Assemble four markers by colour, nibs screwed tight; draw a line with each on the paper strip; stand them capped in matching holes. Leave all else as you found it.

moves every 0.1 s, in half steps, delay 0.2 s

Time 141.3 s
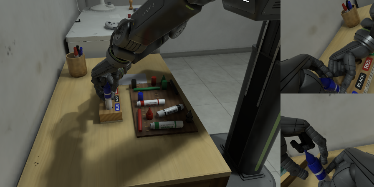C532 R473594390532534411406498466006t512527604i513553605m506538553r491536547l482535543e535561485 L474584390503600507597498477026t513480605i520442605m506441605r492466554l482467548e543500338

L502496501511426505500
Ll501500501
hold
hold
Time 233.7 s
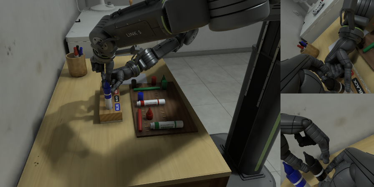C532 R472593402479534408402499521006t512526604i514552605m505537553r492536547l482535543e551572495 L471583402494600497541500409026t513481604i520440606m505444605r492465549l482466545e539514344

Re496500500 L504498502514410489500m500499500r500500503e501482498
L504498502514420491500r500500502e512532486
L501496498508446497500l500500501
L499496497504472500500r500500502l500500501
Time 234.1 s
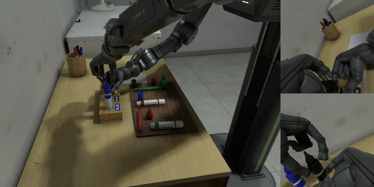C532 R472593402479533408402499522006t512526604i514552605m505537553r492536547l482535543e551573495 L471583402500600502580501440027t513481604i520441606m505442605r492465553l482467549e538503344

Rt506536480i506468482
Lr500501501
hold
Li500503499m500501500
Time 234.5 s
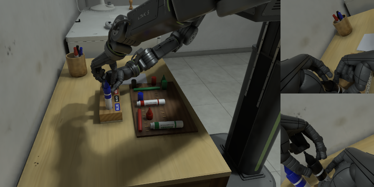C532 R472593402479534408402499522006t512527604i513552605m505537553r492536547l482535543e551572495 L471583402501600506592501460027t513481604i520441606m505442605r492465555l482467550e540507342

Lt500495500i500507499m500505500
L502498501497504501500i500506500
L502498501497512501500t500501500i500504500m500505500
L501498503496520503500i500504500m500505500
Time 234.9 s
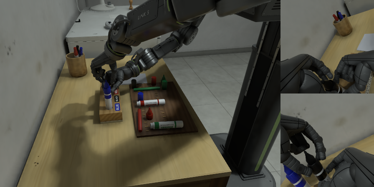C532 R472593402479534408402499522006t513527604i513553605m505537553r492536547l482535543e551572495 L471583402501600506592501460021t513479604i520446605m505444605r492466555l482467550e540507342

Rt507535481 L504500502496534503500i500505500m500505500
L504500502494548504500m500505500
L504498502492560507500i500505500m500499500
L504498502491566509500t500495499i499502499m500502499
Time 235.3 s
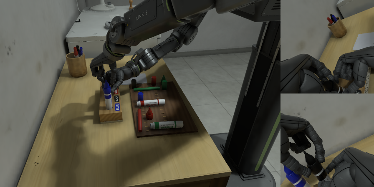C532 R472594402479534408402499521006t513527604i513553605m505537553r492536547l482535543e551572495 L471583402501600503585501448018t513481604i520450605m505450605r492466555l482467550e540506342

L504498500493570510500t500489498i499504498m500504498r500499498l500500499
L504498500495570509500t501484496i498507497m500507497r500500497l500500498
L506498501495572509500t500487497l501500498
L506500501496572512500r500500498l501500498
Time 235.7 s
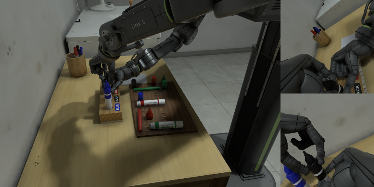C532 R472593402479534408402499522006t514527604i513553605m505537553r492536547l482535543e551572495 L471583402497600499560501420015t514479604i520451605m505451605r492466554l482467549e540508343

L506500501496570512500t497488497r500500498l501500498
L505500498498570513500t495491498i499507498m500504498r500500498l500500498e486528527
L504500500498554508500t494492498r500500498l500500498
L504498500499532506500r499500498l500500498
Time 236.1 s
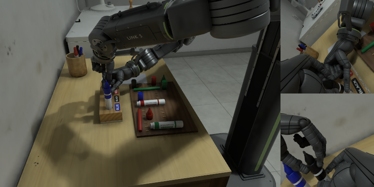C532 R472593402479534408402499522006t514526604i513552605m505537553r492536547l482535543e551572495 L471583401490600499523501403015t517478604i520450606m505452605r492466551l483467547e540517344

Lt494490498i499509497r499500498
Lt494489497r500499498l500499498
Lt494487496i498510496m500504498
R502498501500500500500 L502498501r500499499
